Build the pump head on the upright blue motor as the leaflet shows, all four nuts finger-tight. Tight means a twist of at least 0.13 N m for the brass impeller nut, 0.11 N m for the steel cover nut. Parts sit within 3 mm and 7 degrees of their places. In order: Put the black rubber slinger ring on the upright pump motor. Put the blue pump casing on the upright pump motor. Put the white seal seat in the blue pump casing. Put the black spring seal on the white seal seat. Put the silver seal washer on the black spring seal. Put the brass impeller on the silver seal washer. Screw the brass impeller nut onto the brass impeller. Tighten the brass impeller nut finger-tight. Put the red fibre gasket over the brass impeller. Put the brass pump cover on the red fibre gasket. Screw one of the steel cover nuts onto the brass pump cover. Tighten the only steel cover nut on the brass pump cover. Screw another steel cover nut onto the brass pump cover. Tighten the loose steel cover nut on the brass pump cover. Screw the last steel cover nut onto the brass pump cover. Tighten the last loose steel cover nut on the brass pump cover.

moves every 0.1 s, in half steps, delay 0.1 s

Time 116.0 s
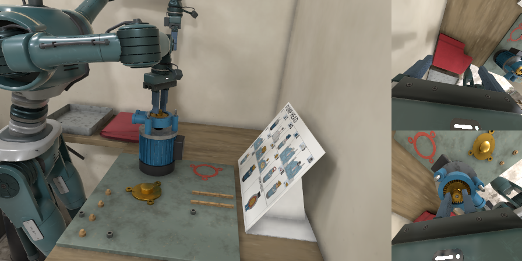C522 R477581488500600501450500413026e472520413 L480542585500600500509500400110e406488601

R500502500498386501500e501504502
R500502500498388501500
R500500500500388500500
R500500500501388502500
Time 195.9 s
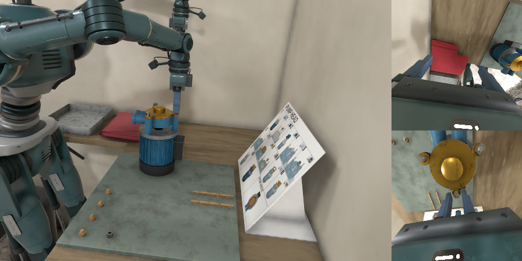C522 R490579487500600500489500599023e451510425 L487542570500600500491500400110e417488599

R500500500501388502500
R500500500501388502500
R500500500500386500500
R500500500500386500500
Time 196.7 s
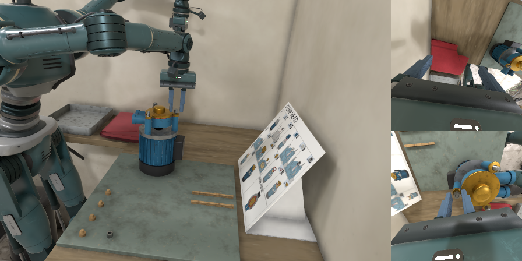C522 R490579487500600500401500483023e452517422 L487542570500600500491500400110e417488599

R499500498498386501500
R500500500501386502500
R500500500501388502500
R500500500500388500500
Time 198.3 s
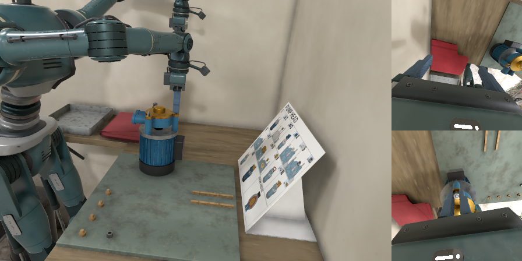C522 R490579487500600500493500400013e453520422 L487542570500600500491500400110e417488599

R500500500499614498500
R500500500499612498500
R500500500499612498500
R500500500500614497500
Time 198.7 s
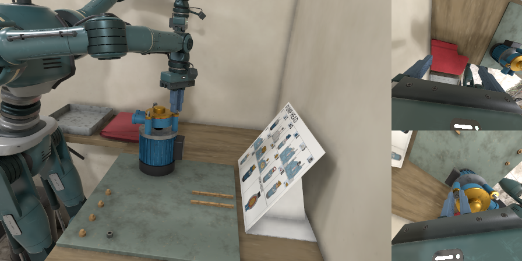C522 R490579487500600500422500437013e453519422 L487542570500600500491500400110e417488599

R500500500500614497500e497482502
R500500500499614498500
R500500500499614498500
R500500500499612498500
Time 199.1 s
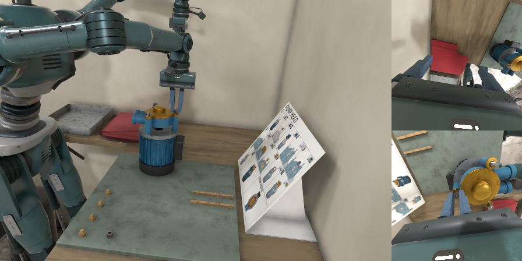C522 R490579487500600500401500515013e452516423 L487542570500600500491500400110e417488599

R500500500499612498500
R500500500499614498500
R502500499499612498500
R502500499499614498500
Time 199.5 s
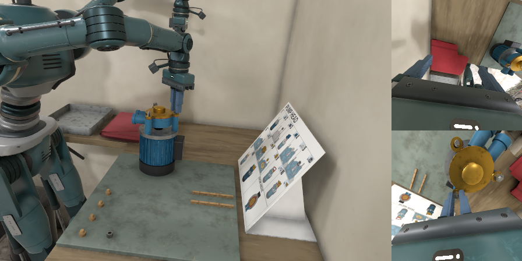C522 R490579487500600500442500582013e452514423 L487542570500600500491500400110e417488599

R502500499499616498500e495478506
R502500499499612498500
R502500499499612498500
R502500499499614498500
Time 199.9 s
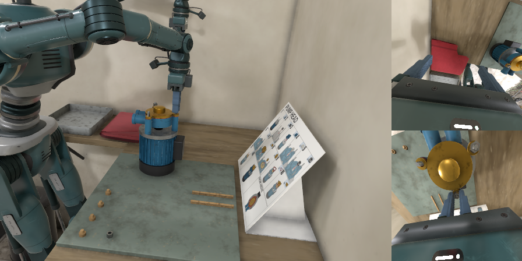C522 R490579487499600500520500598013e451510424 L486542570500600500491500400110e417488599

R502500499499616498500
R502500499499614498500
R502500499497612500500
R502500499497606500500
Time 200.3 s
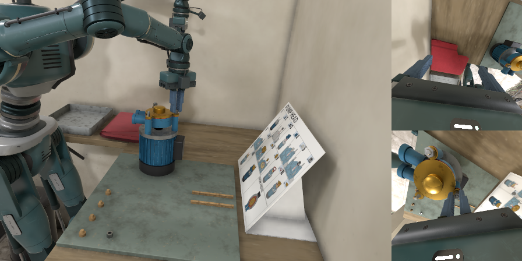C522 R490579487500600501586500551013e450507426 L486542570500600500491500400110e417488599

R502500499499596498500e491476514
R502500499499572498500
R502500499499536498500
hold
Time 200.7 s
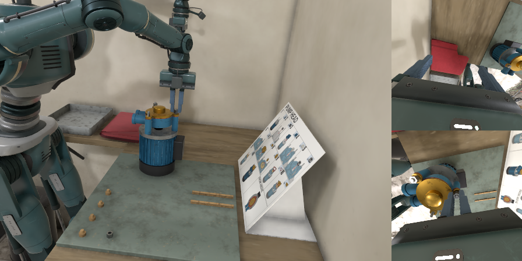C522 R490579487500600500600500493013e448503428 L486542570500600500491500400110e417488599

hold
R502500499500500500510
hold
hold
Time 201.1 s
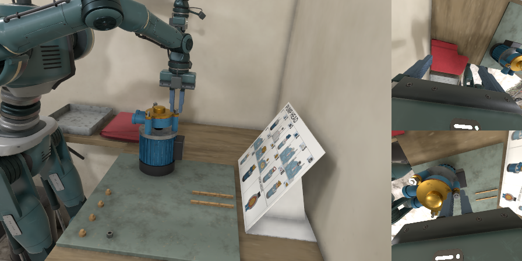C522 R490579487500600500600500492021e448503428 L487542570500600500491500400110e417488599

hold
R498500501500492500500
R500500500500454500500
R500500500500412500500
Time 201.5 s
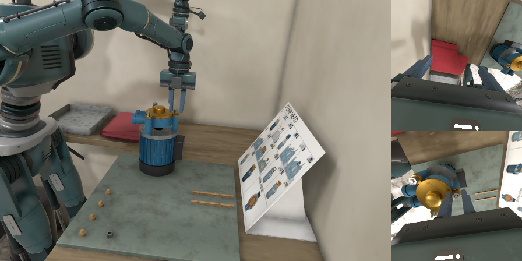C522 R490579487500600500600500497023e448503428 L487542570500600500491500400110e417488599

R500500500498392501500
R500500500500386500500
R500500500500388500500
R500500500500386500500
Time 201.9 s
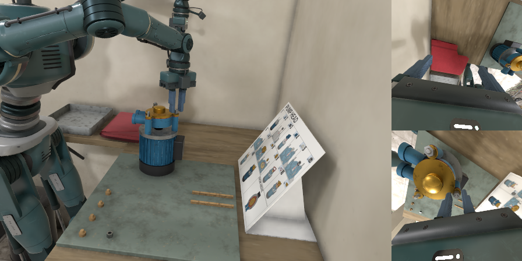C522 R490579487500600500573500568023e450507426 L487542570500600500491500400110e417488599

R500502500498386501500
R500500500501386502500
R498500501501388502500
R500500500500388500500
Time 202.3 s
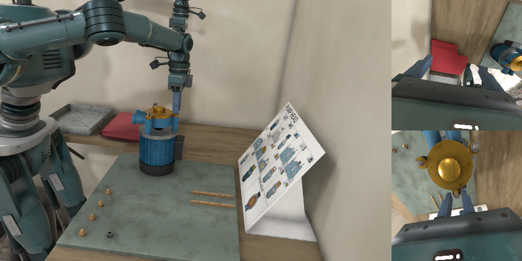C522 R491579487500600500500500600023e451511424 L487542570500600500491500400110e417488599

R500502500500388500500
R500500500501386502500e502508496
R500500500500386500500
R500500500500386500500
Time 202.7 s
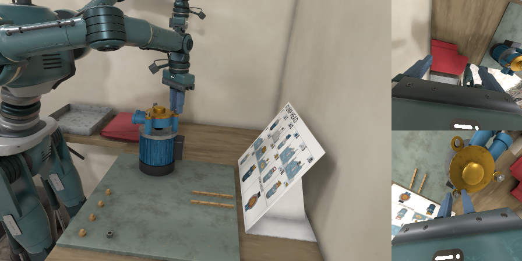C522 R491579487500600500427500568023e452514423 L487542570500600500491500400110e417488599

R498500501498386501500
R500500500498388501500
R498500501501386502500
R500502500501386502500
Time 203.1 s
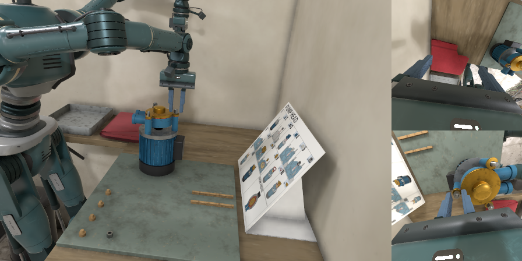C522 R490579487500600499400500493023e452516423 L487542570500600500491500400110e417488599

R500500500501386502500
R500500500500386500500
R500500500500386500500
R500500500500388500500
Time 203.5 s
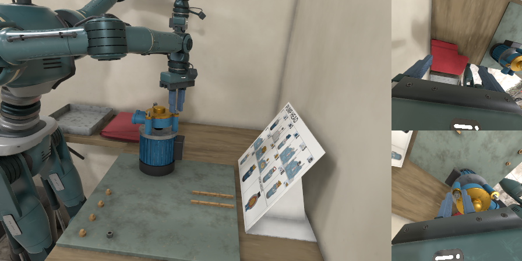C522 R490579487500600500437500422023e453519422 L487542570500600500491500400110e417488599

R500500500500388503500
R500500500500388503500e501502504
R500500500500396500500
R500500500500412500486
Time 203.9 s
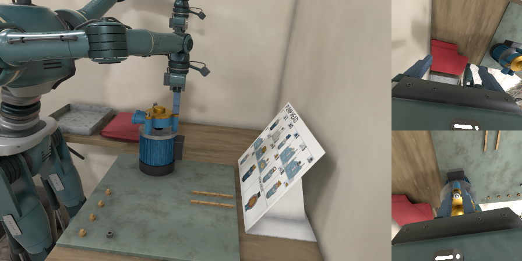C522 R490579487500600500512500401023e453521422 L487542570500600500491500400110e417488599

R500500500500446500500
hold
hold
R500500500500508500500
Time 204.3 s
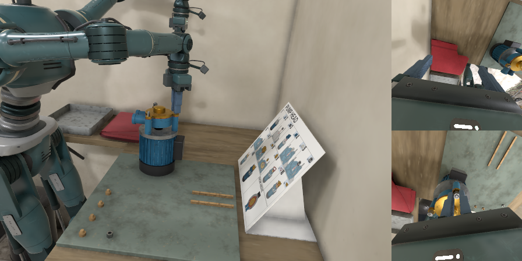C522 R490579487500600500543500410014e453522422 L487542570500600500491500400110e417488599

R500500500500546500494
R500500500500588500500
R500500500499608498500
R500500500499612498500
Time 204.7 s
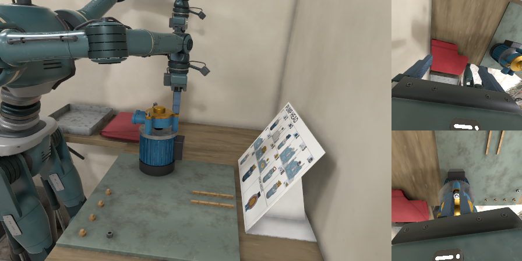C522 R490579487500600500503500400013e453521422 L487542570500600500491500400110e417488599

R500500500499614498500
R500500500499614498500
R500500500499614498500e497482502
R502500499499614498500
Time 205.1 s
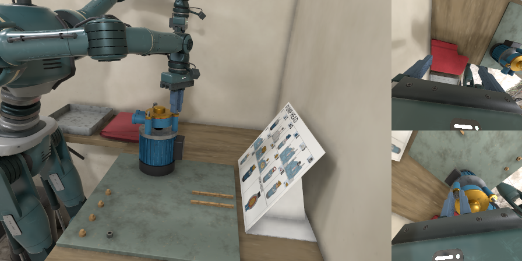C522 R490579487500600500429500430013e453520422 L487542570500600500491500400110e417488599

R502500499499614498500
R502500499499614498500
R502500499499614498500
R500500500499614498500
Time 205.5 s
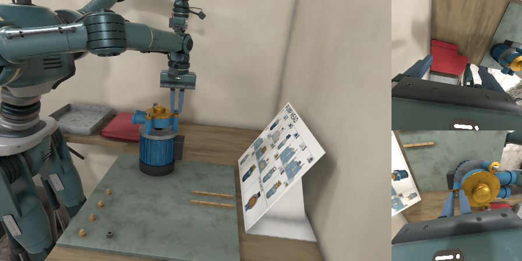C522 R490580487500600500400500504013e452517423 L486542570500600500491500400110e417488599

R500500500499614498500
R502500499499612498500
R502500499499612498500
R502500499499614498500e495478506
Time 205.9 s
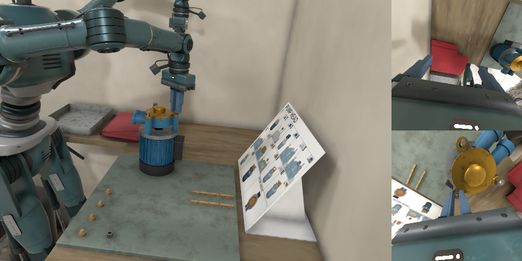C522 R490580487500600500434500575013e452515423 L487542570500600500491500400110e417488599

R500500500499614498500
R500498500499614498500
R500498500499614498500
R500498500499614498500
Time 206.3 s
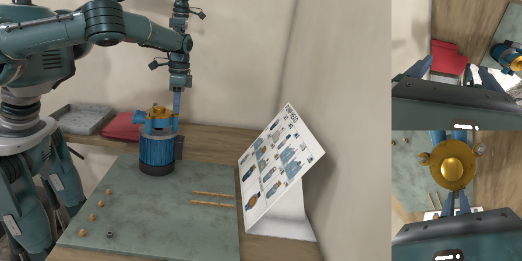C522 R490580487500600500510500599013e451511424 L487542570500600500491500400110e417488599

R500498500499614498500
R502498499499614498500
R502498499499614498500
R502498499499612498500
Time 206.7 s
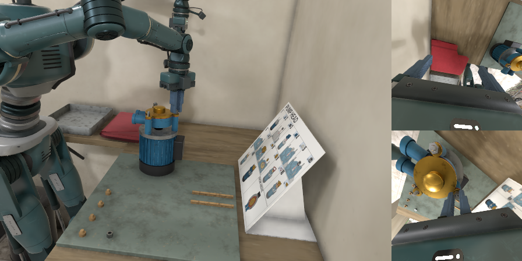C522 R490580487500600500580500560013e450508426 L487542570500600500491500400110e417488599

R502498499500604500500
R502498499499588498500
R502498499499554498500
hold
